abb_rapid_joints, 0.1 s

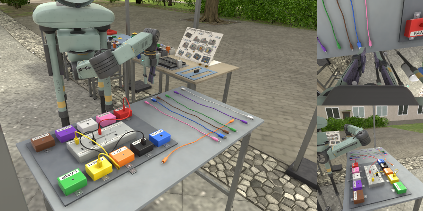R joints -5 108 -68 124 -60 95 -57, 319 334 152, -6 -2 -100, 21 -98 1, 24. Torso joints 618. Base. Camera 1465 -74 628, -82 34 -46, 37 93 3
MoveAbsJ [-5.3,107.9,-68.3,124.1,-59.6,95.2,-57.2], vmax, fine, tool0;
g_MoveTo 23.8;
Set_torso [617.6];
Set_base [0.0,0.0,0.0];

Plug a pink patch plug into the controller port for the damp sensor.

MoveAbsJ [-5.9,104.4,-74.8,129.3,-68.1,91.6,-60.8], vmax, fine, tool0;
